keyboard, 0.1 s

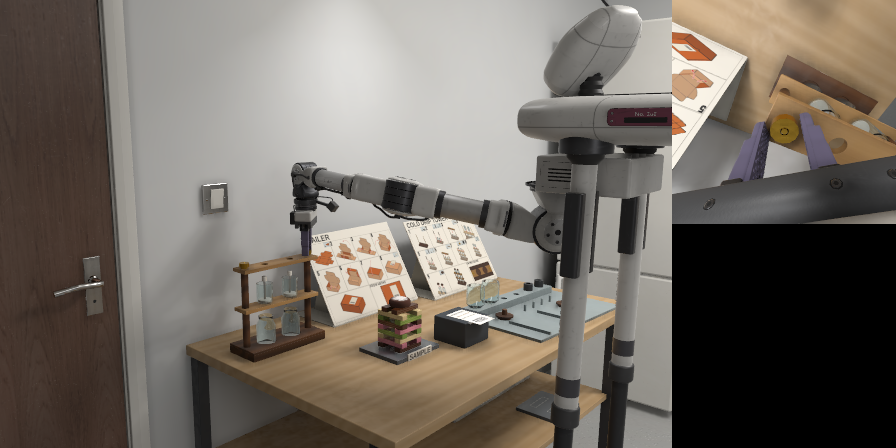R -88 378 1764, 0 100 0, -13 0 -99, 34. Base. Camera 1419, 0 17 99, 100 1 0

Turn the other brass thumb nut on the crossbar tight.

> x34
